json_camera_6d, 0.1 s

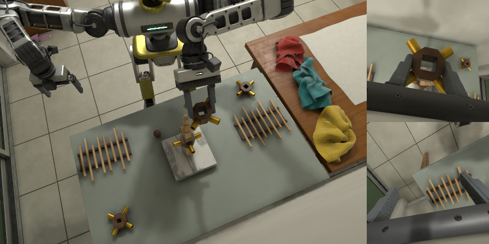R -444 -114 901, 4 41 91, 99 -13 2, 110. L 50 -30 660, 15 92 37, -96 22 -17, 51. Base. Camera 1005, -4 -42 -91
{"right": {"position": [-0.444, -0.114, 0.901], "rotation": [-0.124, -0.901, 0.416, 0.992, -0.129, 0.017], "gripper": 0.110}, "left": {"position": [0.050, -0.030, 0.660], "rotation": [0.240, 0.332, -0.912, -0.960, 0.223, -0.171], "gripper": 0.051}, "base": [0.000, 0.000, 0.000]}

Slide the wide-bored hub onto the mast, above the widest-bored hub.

{"right": {"position": [-0.444, -0.113, 0.901], "rotation": [-0.124, -0.900, 0.417, 0.991, -0.130, 0.016], "gripper": 0.110}, "left": {"position": [0.014, -0.040, 0.654], "rotation": [0.243, 0.308, -0.920, -0.937, 0.319, -0.141], "gripper": 0.041}, "base": [0.000, 0.000, 0.000]}
